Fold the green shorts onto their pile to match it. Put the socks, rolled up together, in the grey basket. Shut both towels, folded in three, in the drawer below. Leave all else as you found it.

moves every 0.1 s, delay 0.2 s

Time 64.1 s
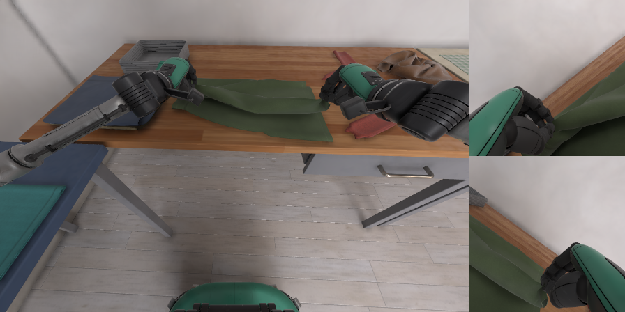C552 R555561345486582555492444582000t516553619i517558626m504550623r488550622l472552609e624546239 L469568368512580559484561422000t518452620i521440625m504443624r488447622l472446609e394556266 E500535

R497515488502498501500e490544481 L499508494504502499500
R500514489502499500500e482557477 L499507495503502499500
R503513491502500500500e481548478 L500506495502502499500
R501508494e484532484 L500504496502501500500
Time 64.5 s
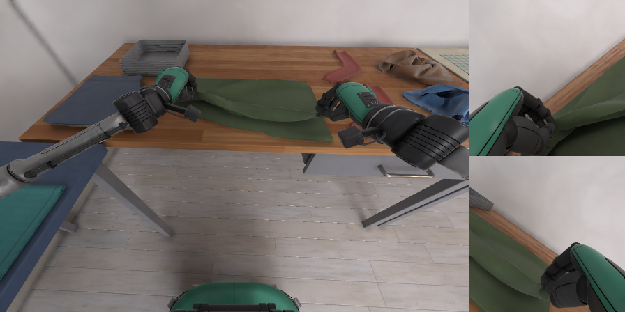C552 R554567339483580558491440580000t516553619i517558626m504550623r488550622l472552609e624553231 L468572365515576563482565426000t518452620i521440625m504443624r488447622l472446609e392559262 E500535

R500505497e490518493
Re497506497 L500500500501500500500
R500501499500500500500
hold
